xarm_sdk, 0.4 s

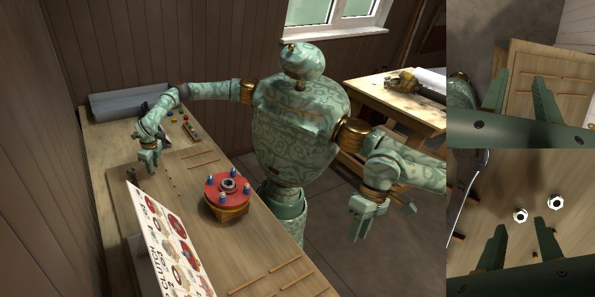R 558 -362 63, -1 0 -100, -92 -39 1, 36. L 400 413 220, 31 15 -94, 91 -35 24, 32. Base. Camera 988 414 832, -60 -52 -61, -69 72 5
right.set_servo_cartesian([558.0, -361.7, 62.5, 179.3, 0.1, -66.8])
right.set_gripper_position(278)
left.set_servo_cartesian([399.8, 412.7, 220.2, 165.8, -14.2, 72.5])
left.set_gripper_position(246)
base.move(0.0, 0.0, 0.0)

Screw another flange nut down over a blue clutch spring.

right.set_servo_cartesian([558.5, -362.1, 60.5, 179.7, 0.1, -71.2])
left.set_servo_cartesian([399.7, 412.8, 220.1, 165.8, -14.2, 72.5])
base.move(-0.1, 0.2, 0.0)
